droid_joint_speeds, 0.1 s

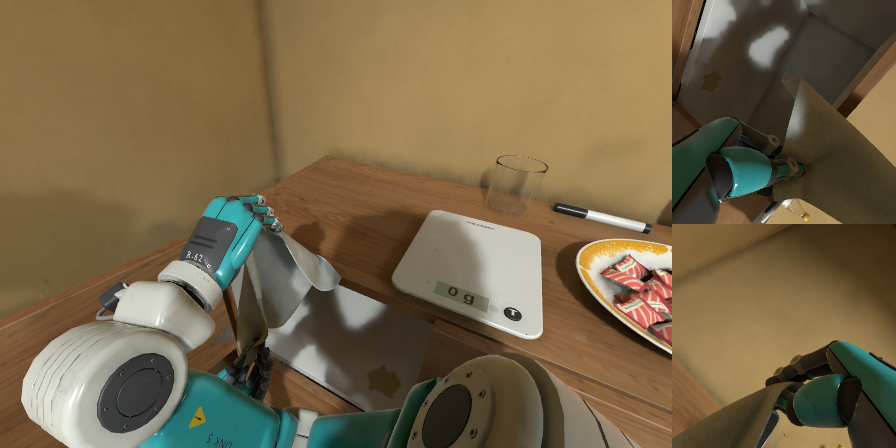R joints 39 3 -20 134 -95 -95 20, 309 -250 921, 16 -87 -47, 7 -47 88, 0, tips 9 31 80, 13 35 82, 2 35 82, -8 30 80, -18 32 72. L joints 49 -1 -66 75 126 -35 90, 302 -210 776, -11 -76 64, 9 64 77, 0, tips 11 -29 83, 15 -35 83, 3 -29 83, -8 -28 80, -18 -30 72. Torso joints 172. Head -60 33. Camera 119 -78 1080, 42 -73 -55, -87 -50 0

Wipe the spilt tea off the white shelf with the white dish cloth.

[0.00, 0.00, 0.00, 0.00, 0.00, 0.00, 0.00, 1.00, 0.000, 0.000, 0.000, 0.000, 0.000, 0.000, 0.000, 0.000, 0.000, 0.000, 0.000, 0.000, 0.000, 0.000, 0.000, 0.00, 0.00, 0.00, 0.00, 0.00, 0.00, 0.00, 1.00, 0.000, 0.000, 0.000, 0.000, 0.000, 0.000, 0.000, 0.000, 0.000, 0.000, 0.000, 0.000, 0.000, 0.000, 0.000, 0.000, 0.00, 0.00]
